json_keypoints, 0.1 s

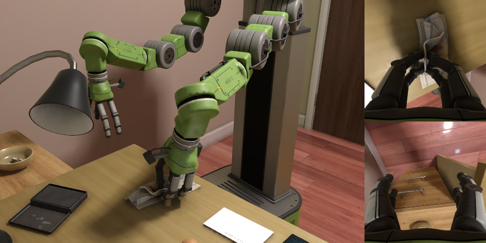R 636 -38 765, 0 0 -100, 0 100 0, 126, tips 18 -74 147, 18 74 147, -18 74 147, -18 -74 147. L 678 391 763, 6 -32 -95, -16 -94 31, 0, tips 18 7 148, 18 -8 148, -18 -7 147, -18 5 148. Camera 1121 1024 1284, -55 -73 -41, -79 61 0
{"right": {"points": [635.8, -37.8, 885.1, 635.6, -110.9, 765.2, 635.6, 35.2, 765.1], "thumb": [18.4, -73.8, 146.7], "index": [18.4, 73.6, 146.7], "middle": [-18.4, 73.6, 146.7], "ring": [-18.4, -73.6, 146.7]}, "left": {"points": [671.1, 429.1, 877.0, 676.6, 381.5, 766.5, 679.9, 400.3, 760.4], "thumb": [18.3, 7.1, 147.5], "index": [18.4, -8.3, 148.2], "middle": [-18.4, -7.3, 147.0], "ring": [-18.4, 5.5, 147.9]}}

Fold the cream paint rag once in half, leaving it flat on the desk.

{"right": {"points": [635.7, -37.9, 885.1, 635.7, -110.9, 765.1, 635.7, 35.2, 765.1]}, "left": {"points": [672.7, 414.2, 889.6, 677.3, 372.4, 776.8, 679.6, 391.6, 771.6], "thumb": [18.2, -27.3, 123.0], "index": [18.4, 40.4, 108.5], "middle": [-18.4, 39.2, 109.6], "ring": [-18.4, -41.5, 108.5]}}
